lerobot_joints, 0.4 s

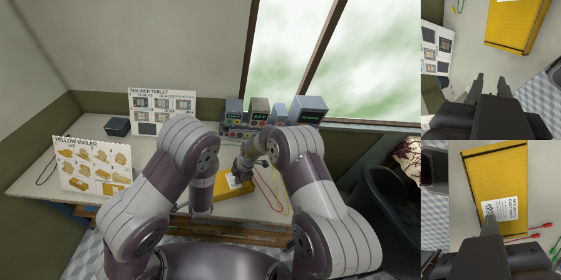R joints -13 21 42 84 9 32 -105, 442 -79 94, 0 9 -100, 93 36 4, 0. L joints -38 24 21 140 54 -43 -83, 364 107 126, 61 22 -76, -71 -28 -64, 34. Torso joints 674. Base. Camera 23 9 791, 69 7 -72, 10 -100 0
{"right_j1.pos": -13.3, "right_j2.pos": 20.9, "right_j3.pos": 42.3, "right_j4.pos": 84.0, "right_j5.pos": 8.9, "right_j6.pos": 31.7, "right_j7.pos": -105.4, "right_grip.pos": 0, "left_j1.pos": -38.2, "left_j2.pos": 24.2, "left_j3.pos": 20.5, "left_j4.pos": 140.2, "left_j5.pos": 53.6, "left_j6.pos": -43.0, "left_j7.pos": -82.7, "left_grip.pos": 36, "t1.pos": 673.8, "forward.pos": 0.0, "left.pos": 0.0, "turn_left.pos": 0.0}

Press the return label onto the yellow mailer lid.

{"right_j1.pos": 1.3, "right_j2.pos": 19.7, "right_j3.pos": 39.1, "right_j4.pos": 80.9, "right_j5.pos": 16.1, "right_j6.pos": 41.0, "right_j7.pos": -124.3, "right_grip.pos": 64, "left_j1.pos": -38.0, "left_j2.pos": 22.6, "left_j3.pos": 22.8, "left_j4.pos": 138.8, "left_j5.pos": 54.0, "left_j6.pos": -42.5, "left_j7.pos": -83.5, "left_grip.pos": 63, "t1.pos": 673.9, "forward.pos": 0.1, "left.pos": 0.1, "turn_left.pos": 0.0}
